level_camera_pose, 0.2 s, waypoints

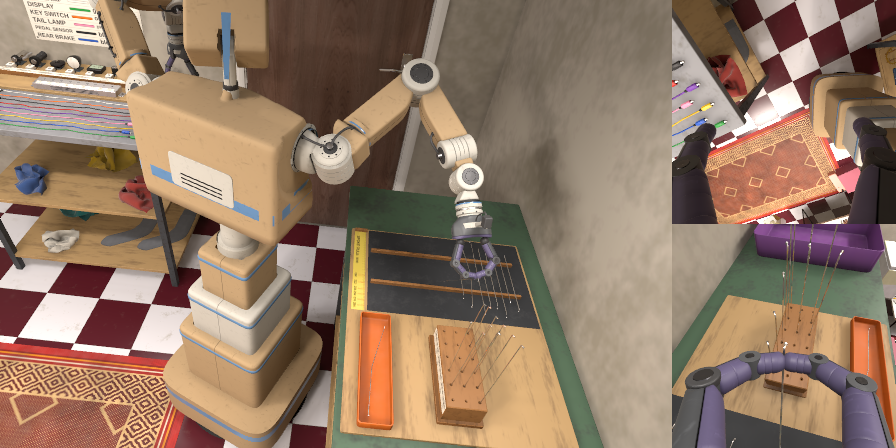R 392 779 689, 12 62 -77, -99 2 -14, 0, tips 0 -6 130, 0 6 130. L -466 786 1532, 0 100 0, 89 0 -47, 126, tips 0 75 146, 0 -74 147. Base. Camera 1030, 6 68 73, 100 -9 0
R598695422512562423401502486000t500500500i500500500 L384697633500600500589500453126t500500500i500500500 B500500500

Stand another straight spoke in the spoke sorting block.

R596686414516541410402501483000t500505497i500491495
